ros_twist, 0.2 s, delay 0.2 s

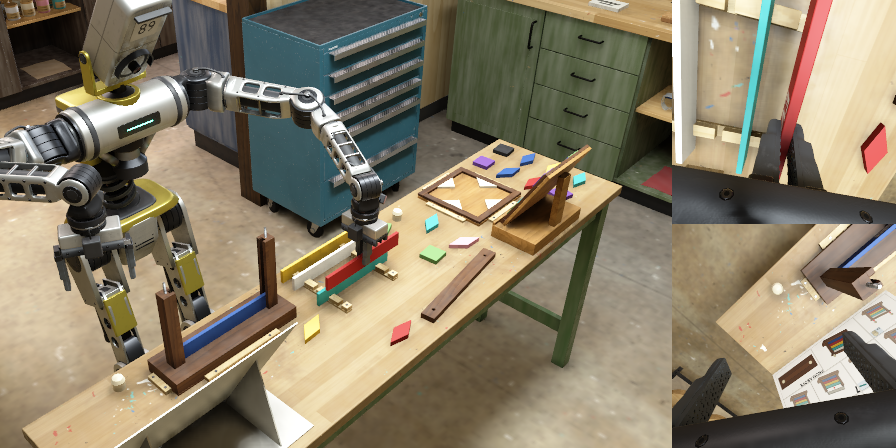R 420 -330 331, 0 0 -100, 49 87 0, 110. L 573 287 113, 0 0 -100, 100 -2 0, 8. Base. Camera 1506 -862 1225, -55 62 -56, 74 67 1

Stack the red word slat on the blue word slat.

right_twist: {linear: {x: 0.000, y: 0.000, z: 0.000}, angular: {x: 0.00, y: 0.00, z: 0.00}}
right_gripper: {position: 0.110}
left_twist: {linear: {x: -0.045, y: -0.217, z: 0.172}, angular: {x: 0.00, y: 0.00, z: 0.00}}
left_gripper: {position: 0.000}
cmd_vel: {linear: {x: 0.000, y: 0.000}, angular: {z: 0.00}}
